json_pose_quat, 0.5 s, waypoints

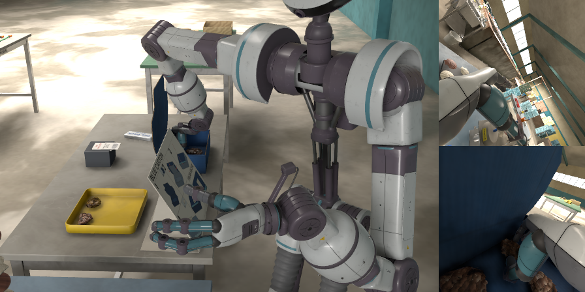R -222 -891 15, 19 -23 -96, -33 -93 16, 26, tips 24 27 134, 24 92 138, 9 56 80. L 633 90 452, 41 -91 11, -91 -40 8, 119, tips 21 13 152, 30 -130 154, 6 -130 154. Base. Camera 1191 737 942, -67 -64 -39, -69 73 -1
{"right": {"position": [-0.222, -0.891, 0.015], "rotation": [0.097, 0.976, -0.157, 0.111], "gripper": 0.026, "thumb": [0.024, 0.027, 0.134], "index": [0.024, 0.092, 0.138], "middle": [0.009, 0.056, 0.080]}, "left": {"position": [0.633, 0.090, 0.452], "rotation": [0.429, 0.576, -0.339, 0.608], "gripper": 0.119, "thumb": [0.021, 0.013, 0.152], "index": [0.030, -0.130, 0.154], "middle": [0.006, -0.130, 0.154]}, "base": [0.000, 0.000, 0.000]}

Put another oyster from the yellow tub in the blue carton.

{"right": {"position": [-0.223, -0.890, 0.025], "rotation": [0.103, 0.973, -0.170, 0.115], "gripper": 0.028, "thumb": [0.024, 0.026, 0.134], "index": [0.023, 0.093, 0.142], "middle": [0.009, 0.056, 0.081]}}
